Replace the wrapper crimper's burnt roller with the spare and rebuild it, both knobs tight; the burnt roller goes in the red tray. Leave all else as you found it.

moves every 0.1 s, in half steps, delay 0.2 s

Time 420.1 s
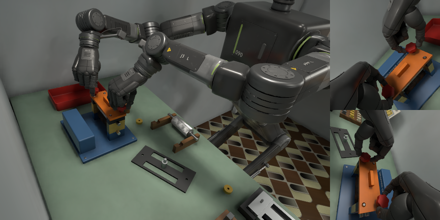C537 R451599407501600500518500402013t516527624i516567625m507543568r490541560l479540555e493570485 L478599388499600501588500548014t513474624i516434625m507456568r490460561l479460555e556544343

R502496499501440502500m500501497r500501498l500501498 L501496502499438498500t508477493i502520493m500500497r500499497l500499498
R503496501501452502500 L501496502500450500500
R503496501500474500500 L501496502500474500500
Rt501521493m500501499r500501499l500501499 Lt508477493m500499498r500499499l500499499
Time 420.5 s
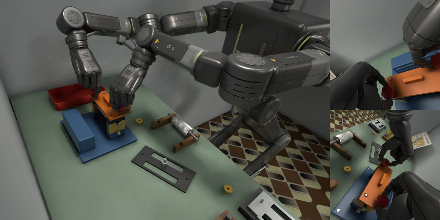C537 R451598407501600500567500425013t515527624i516567625m507544565r490541558l479540553e493558468 L478599388499600500550500587014t512474624i515435625m507456565r490459558l479460553e549546356

hold
R503496501499500503500
hold
hold
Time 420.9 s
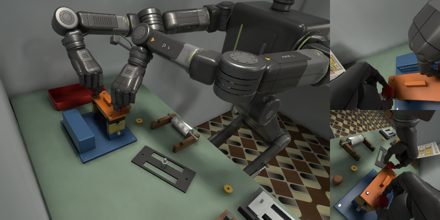C537 R451598407501600500575499434014t515527624i516567625m507545563r490542556l478542551e494553462 L478599388499600500540501592014t513475624i515435625m507456563r490458556l478458551e548546358

R503496501500508500500t501517495i501482495r500501499 L499496503500508500500t507481495i503516495
R503496501500522500500t500507499i500493499r500501500 L499496503500520500500t503493499i501506499
R503498501500544500500t500499500i500501500r500499500 L501496502502542499500t500501500i500499500
R503498501500566500500t500499500i501501500r500499500 L500498500502560499500t499501500e524490450
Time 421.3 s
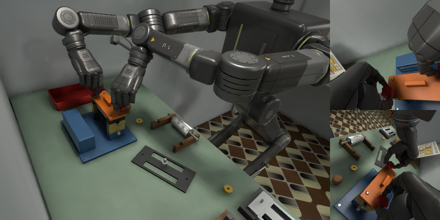C537 R451598407500600500574500432014t515527624i516567625m507545563r490542556l478542551e493554464 L478599388499600500541501591015t513474624i515434625m507455562r490458556l478458551e548546358

R503498501500580500500t500499500i501502500 L500498500500574500500t499502500i500499500
R503498501500596500500t500498500i500502500e509554594 L504498499500588500500t499502500i500498500
R503498501500608500500t500496500i500503500 L506498498499598498500t500504500i500495500m500500501r500500501l500500501
R507496500499612498500 L506498498499604498500m500501506r500500503l501502503
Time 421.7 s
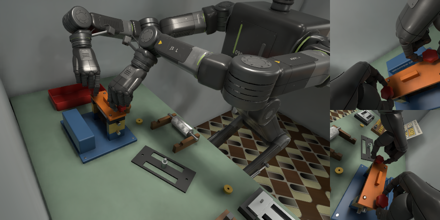C537 R451598407500600500540500408017t515525624i516570626m507545563r490542556l478542551e492566479 L477599389499600500572501569018t513477625i515433625m507455562r490458556l478458551e552545349

R506498498497608499500m500500501r500500501l500500501e517540539 L504500499502602499500t501501500m500501508r500501503l501503504e541504447
R503496498497602499500t500498500m500499505r500498503l500498504 L502498499503594501500t501500500m500501508r500502507l501502505e533496460
R503498498500594500500i499500500m500498507r500499506l500499503 L501496497501586502500t501499500i500499500m500500506l500501504
R502498499500590500500m500498508r500499504l501498505 L501496497501582502500t501499500m500500502l500500503
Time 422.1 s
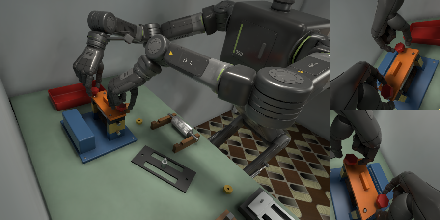C537 R451598407500600500466500406022t515522624i516573626m507545563r490542556l478542551e495574493 L478599389500600499600500506023t513481625i515428625m507457568r490458559l479460554e561544337

R503498498500588500500m500500506r500500503l500500503 L502496499503582501500m499500502r500500502
R502498499500586500500m500500504r500500502l500500503 L502496499502580499500r500500502l500500502
R503498498502562499500l500500502 L501496502501556502500e490518514
R503498501r500500502 L503498501501526502500
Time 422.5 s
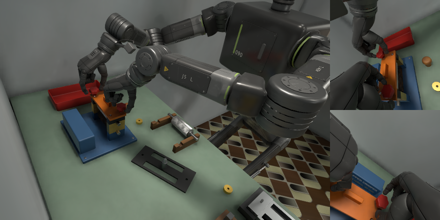C537 R451598407500600499416500446022t515520624i515573626m507543572r490540562l478540556e497578490 L478598388500600499586500449023t514480625i515427625m507457573r490460564l478461558e564546333

Rr500500502
Rm500500501l501500501
R503498501500500500500r500500502
hold
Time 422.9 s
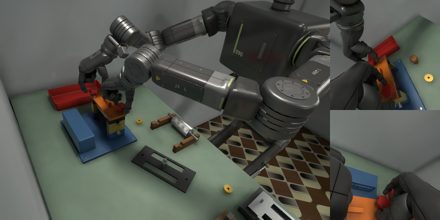C537 R451598407500600500404500470023t515520624i515573626m507543573r490540564l478540558e497579485 L478598388499600500570501429022t514479625i515427625m506457574r490460566l478461560e563548335

hold
R503498501500490500500t500505500i500494500l500499501 L501498502500488500500t501494500i500505500
R503498501500474500500t500510500i500489500 L501498502500474500500t500489500i500510500
R501498502500448500500t500512500i500487500 L503498501500452500500t501487500i501512500
R501498502500426500500t500506500i500497499 L503498501500432500500t500498500i500505500
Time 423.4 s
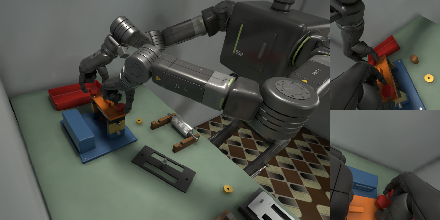C537 R451598407500600500405500468021t515521624i515572626m507543574r491540566l479539559e497579485 L478598388499600500572501431021t515478625i515427625m506457574r490460566l478461560e563548335

R501498502500414500500t501507498i502490497m499501499r500500499l500501499 L503498501500420500500t502491497i501508497m500499499r500500499l501500499e497478499
R501498502500410500500t501515495i503482494m500500497r500500497l501500497 L501498502500416500500t503484494i502516494m500500497r500500497l501500497
R500498500498404501500t501520493i504476492 L501498502500412500500t504478492i503521492
R501496502498398501500m500500497r500500497l501500497 L501496502501406502500m500500497r500500497l501500497
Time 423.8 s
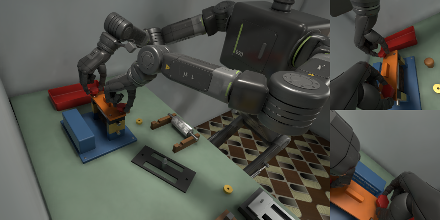C537 R451598407500600500429501429015t516526625i515568626m507543574r491540566l479539560e497577492 L478598388500600500594500467015t514474625i515432626m506457573r490460566l478461559e564544333

R501496502498394501500t500522493i504476492m500500497r499500497l500500497 L501496502501402502500t504477493i503520494m500500497r500500497l501499497
R503496501499390498500m500500497 L501496502500400500500m500500497e452496565
R503496501499388498500m500500497r500500497l500500498 L501494502500398500500m500500497r500500497l500500498
R503496501499404498500m500500497r500501497l500501498 L501494502500412500500t505477493m500500497r500500497l500500498
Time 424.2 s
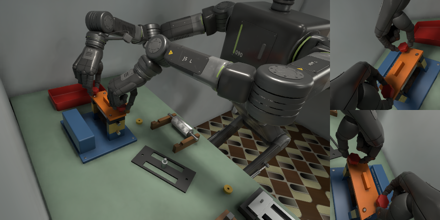C537 R451598407500600500491500400014t516527624i515567626m506544570r490540562l479539556e494573490 L478599388499600500595501530014t514474624i515434625m506456570r491460562l479461556e559543340

R503496501500426500500 L501496502500430500500
R502496499501438502500m500500497r500501498l500501498 L500496500500442500500m500500497r499499498l500499498e471502554
R502496499499444503500 L500496500500448500500
R503496501498464501500 L500496500500468500500
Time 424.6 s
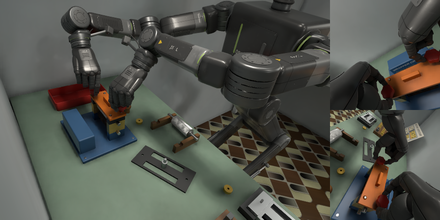C537 R451598407501600500555499416013t515527624i516567626m507544567r490541559l479540553e492562474 L478599388499600500561500580014t513474624i515434625m506457566r491460559l479460553e551544352

Rm500501498r500501499l500501499 Lt507477493i503519494m500499499r500499499l500499499
hold
hold
Rm500501499r499501499l500501499 L498496501502498499500m500499499r500499499
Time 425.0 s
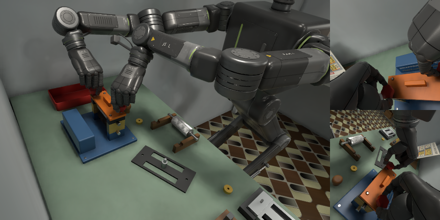C537 R451598407501600499575499434014t515527624i516567626m507544564r490541557l478541552e493553463 L478599388499600500540501592014t512474624i515434625m506456564r490459557l479459552e548544358

hold
hold
hold
R503496501501508502500t500511498i501487497 L500496500500510500500t504488497i501510497
R501496502501522502500t499500500i500499500 L500496500500522500500t499500500i500501500
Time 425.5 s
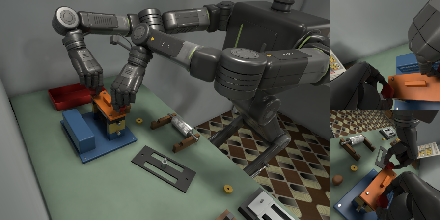C537 R451598407500600499575499434014t515527624i516567626m507545562r490542556l478542551e493553463 L478599388499600500539500592015t513474624i516434625m506455562r490458556l478459551e547544359

R501496502500544500500t500499500i500501500 L498496501500542500500t500501500i500499500
R501496502500566500500t500499500i500501500 L498496501500562500500t500501500i501498500
R503498501500582500500t500498500i500501500 L503498501501576497500t500501500i500498500e533490438
R503498501500596500500t500497500i500501500 L506498498501588497500t500502500i500497500
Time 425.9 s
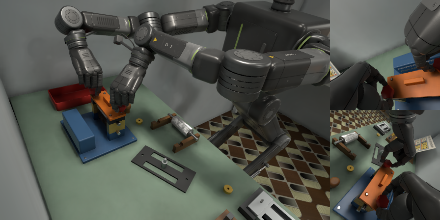C537 R451598407500600500564500423017t515525625i516569626m507545562r490542556l478542551e492559470 L478598388499600500552501585018t512477625i515433625m506455562r490458556l478459551e549544355

R504498499499608498500t500495500i500504499m500499504r500499504l500500502 L506498498500600500500t501504500i500496500m500501504r500500503l500500502
R504496499497612499500i500504499m500499506l501498505e514536573 L503498498500606500500t501503500m500502507r500501504l500501503e551500433
R504498499498610501500r501497504l501498506 L504498499500604500500t502501500i500497500m500501508r500503505l500502506
R504498499498602501500i499500500m500500506r500499505l500499503 L502496499503596501500m500500507r500501506e534492462
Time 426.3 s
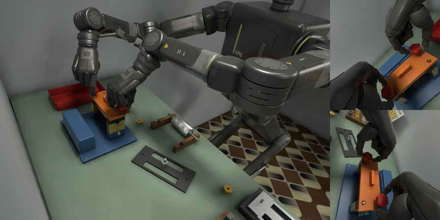C537 R451598407500600501505501400021t515523624i516571626m507545563r490542557l478542551e494571488 L478598388500600499591501541021t513479625i516430625m506455563r490458557l478459551e557543342

R503498498499596498500m500500505r500499505l500500502 L502498499503588501500i499499500m500500505l500500503
R502496499499576498500m500499505r500501503l500500502 L501494497501570502500r500499503l501500502
R502498499500540500500r500500502 L502496499501538502500r500500502
R502498499r500500502 Ll500500502
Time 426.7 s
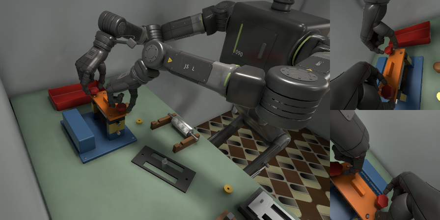C537 R451598407500600500437500422024t515520624i515574626m507544571r490540563l478540556e496575494 L478598388500600499597500475023t515480625i516427625m506456573r490460564l478461557e564542334

R503498501500502500500l501500501 Ll500500501
R503496501 Ll500500501
Rl500499501
Rl500499501
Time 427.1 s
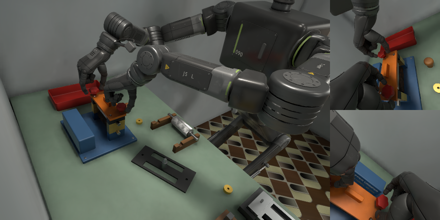C537 R451598407500600500424500435023t515520624i515573626m507543574r490540566l478540558e496576493 L478598388499600500591501459023t515480625i515427625m506457574r490460566l478461559e564543333

hold
R502498499
L503498501
hold
R503498501
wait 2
R502498499500488500500t500505500i500494500 L503498501500490500500t500494500i500505500
R502498499500474500500t501511500i501488500 L503496501500474500500t500489500i500511500
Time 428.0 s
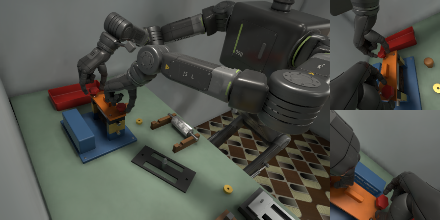C537 R451598407500600499424500435023t515520624i515573626m507543574r490540566l478539559e496576493 L478598388499600500591501459023t515480625i515427625m506457574r490460566l478461559e564543333

R503496501500454500500t500512500i501487500 L504496502500448500500t500488500i500512500
R503496501500436500500t500503500i500496500 L503496501500424500500t500494500i500507500
R501498502500424500500t500507498i501490497r500500499l501500499 L503498501500406500500t502492497i501508497m500500499r500500499l500500499
R501498502500414500500t501515495i503482494m500500497r500500497l501500497 L500498500500394500500t503485494i503516494m500500497r500500497l501500497
